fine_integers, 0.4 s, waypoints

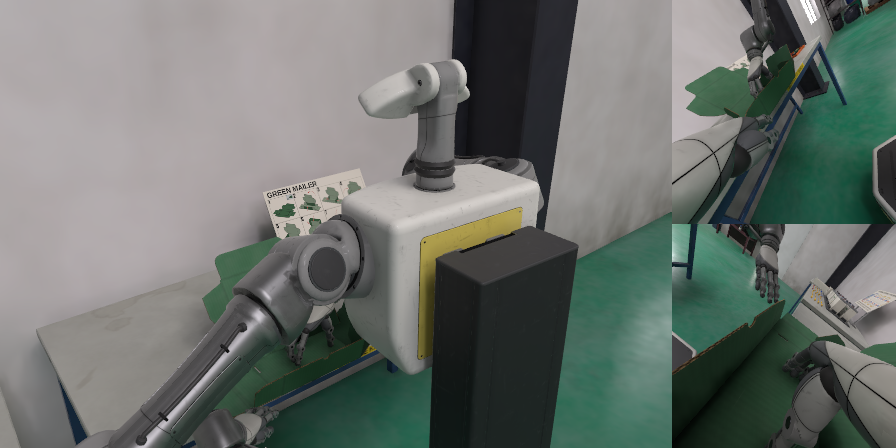R 509 -5 817, 1 2 -100, -7 100 2, 99, tips 9 -7 134, 25 109 136, 6 109 135, -12 109 131. L 269 276 796, 10 -9 -99, -72 68 -14, 39, tips 31 -105 101, 28 -155 105, 5 -166 110, -19 -156 106. Base. Camera -629 612 1726, 79 -48 -39, -53 -84 -3
50929,-475,81678,-1112,31330,353,9932,921,-694,13350,2491,10859,13575,641,10857,13491,-1161,10897,13136,26910,27574,79635,-12202,28272,-1950,3905,3054,-10503,10064,2848,-15492,10488,498,-16565,10960,-1943,-15636,10552,0,0,0

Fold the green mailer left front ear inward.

50804,-642,80917,-1136,31402,62,9946,918,-439,13407,2489,10783,13574,644,11265,13683,-1155,10842,13131,28379,22464,79395,-13412,27701,-1964,3903,3027,-10509,10061,2851,-15493,10487,501,-16602,10923,-1966,-15584,10566,1,4,2
